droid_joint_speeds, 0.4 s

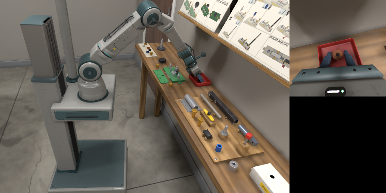R joints -7 43 16 97 -79 19 -96, 708 175 21, 60 2 -80, 5 -100 1, 43. Torso joints 447. Base. Camera 248 -942 679, 8 81 -58, 100 -6 6

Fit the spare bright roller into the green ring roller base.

[0.09, -0.06, 0.11, -0.01, 0.17, 0.07, -0.21, 0.61, 0.000, 0.000, 0.000, 0.000]
